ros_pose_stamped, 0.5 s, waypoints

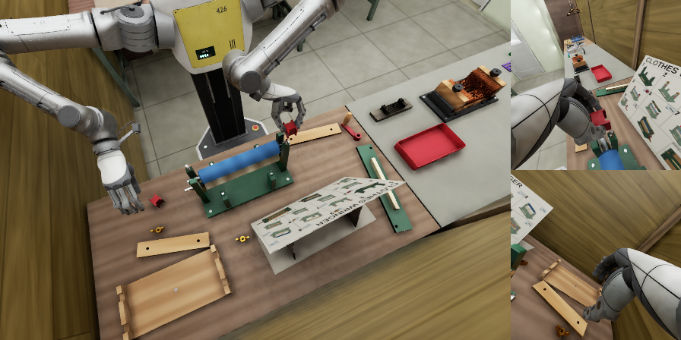R 553 -408 1048, 41 -4 -91, 91 0 41, 66, tips 12 10 134, 25 91 135, 7 92 136, -11 93 131. L 535 90 1091, 39 0 -92, -1 -100 -1, 27, tips 15 -29 134, 26 -72 135, 7 -72 135, -11 -47 60. Base. Camera 914 -155 1687, -42 13 -90, 39 92 -5
right_pose: {position: {x: 0.5534, y: -0.4084, z: 1.0484}, orientation: {x: 0.696, y: 0.686, z: 0.134, w: 0.163}}
right_gripper: {position: 0.0656}
right_thumb: {thumb_x: 0.0119, thumb_y: 0.0098, thumb_z: 0.1342}
right_index: {index_x: 0.0247, index_y: 0.0914, index_z: 0.1353}
right_middle: {middle_x: 0.0069, middle_y: 0.0917, middle_z: 0.1358}
right_ring: {ring_x: -0.0109, ring_y: 0.0925, ring_z: 0.1315}
left_pose: {position: {x: 0.5354, y: 0.0903, z: 1.0909}, orientation: {x: -0.980, y: 0.007, z: -0.200, w: 0.003}}
left_gripper: {position: 0.0266}
left_thumb: {thumb_x: 0.0151, thumb_y: -0.0290, thumb_z: 0.1336}
left_index: {index_x: 0.0262, index_y: -0.0716, index_z: 0.1353}
left_middle: {middle_x: 0.0072, middle_y: -0.0720, middle_z: 0.1350}
left_ring: {ring_x: -0.0109, ring_y: -0.0465, ring_z: 0.0600}
base: {forward: 0.0000, left: 0.0000, turn_left: 0.000}

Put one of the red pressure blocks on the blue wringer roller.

right_pose: {position: {x: 0.5532, y: -0.4076, z: 1.0490}, orientation: {x: 0.696, y: 0.686, z: 0.135, w: 0.164}}
right_thumb: {thumb_x: 0.0115, thumb_y: 0.0090, thumb_z: 0.1342}
right_index: {index_x: 0.0247, index_y: 0.0915, index_z: 0.1353}
right_middle: {middle_x: 0.0069, middle_y: 0.0919, middle_z: 0.1358}
right_ring: {ring_x: -0.0108, ring_y: 0.0929, ring_z: 0.1315}
left_pose: {position: {x: 0.5322, y: 0.0726, z: 1.0929}, orientation: {x: -0.980, y: -0.010, z: -0.197, w: 0.004}}
left_gripper: {position: 0.0121}
left_thumb: {thumb_x: 0.0167, thumb_y: -0.0488, thumb_z: 0.1281}
left_index: {index_x: 0.0246, index_y: -0.0608, index_z: 0.1324}
left_middle: {middle_x: 0.0059, middle_y: -0.0621, middle_z: 0.1310}
left_ring: {ring_x: -0.0109, ring_y: -0.0466, ring_z: 0.0599}
base: {forward: 0.0000, left: -0.0001, turn_left: 0.000}
